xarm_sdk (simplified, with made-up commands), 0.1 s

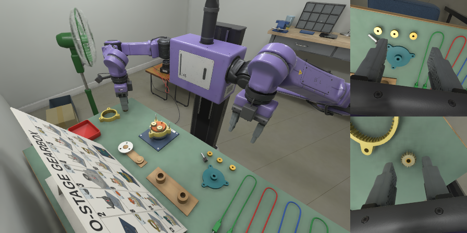R 439 -163 37, 0 0 -100, -58 -81 0, 39. L 361 355 151, 0 0 -100, 0 100 0, 60. Camera 770 424 501, -59 -49 -64, -66 75 3
right.set_servo_cartesian([439.4, -163.0, 37.2, -179.9, 0.0, -35.5])
right.set_gripper_position(355)
left.set_servo_cartesian([361.3, 355.2, 151.2, 179.9, 0.1, 179.9])
left.set_gripper_position(540)

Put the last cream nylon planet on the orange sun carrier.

right.set_servo_cartesian([439.5, -162.9, 18.1, -179.9, 0.0, -35.4])
left.set_servo_cartesian([361.2, 355.4, 151.1, 179.9, 0.0, 179.9])
